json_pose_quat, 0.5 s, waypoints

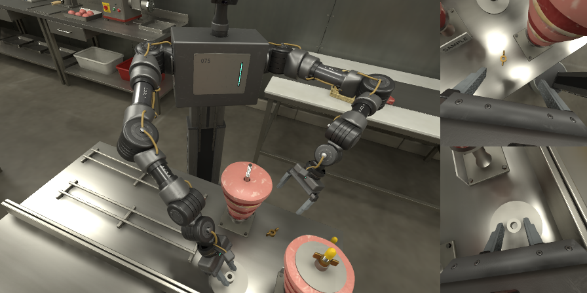R 718 -62 34, 36 44 -82, 77 -64 0, 41. L 541 192 146, 9 -43 -90, -98 -21 0, 110. Base. Camera 1001 -220 841, -72 21 -66, 20 98 9
{"right": {"position": [0.718, -0.062, 0.034], "rotation": [0.128, -0.865, -0.404, -0.270], "gripper": 0.041}, "left": {"position": [0.541, 0.192, 0.146], "rotation": [0.141, 0.756, -0.614, 0.177], "gripper": 0.110}, "base": [0.000, 0.000, 0.000]}

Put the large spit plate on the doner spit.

{"right": {"position": [0.718, -0.062, 0.023], "rotation": [0.129, -0.863, -0.407, -0.270]}, "left": {"rotation": [0.140, 0.759, -0.611, 0.175]}}
